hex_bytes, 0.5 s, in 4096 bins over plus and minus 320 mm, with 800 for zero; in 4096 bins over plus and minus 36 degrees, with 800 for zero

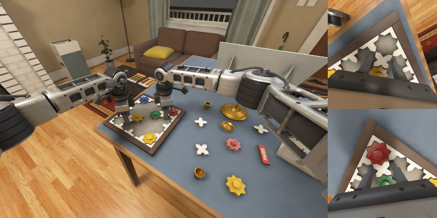R 2 419 431, 0 100 0, 20 0 -98, 51. L -167 419 397, 0 100 0, -21 0 98, 50. Base. Camera 441, 0 67 74, 100 0 0

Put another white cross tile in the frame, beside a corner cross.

8A284F6B37F88026B97F17FF7FD7068008008008B2800800800
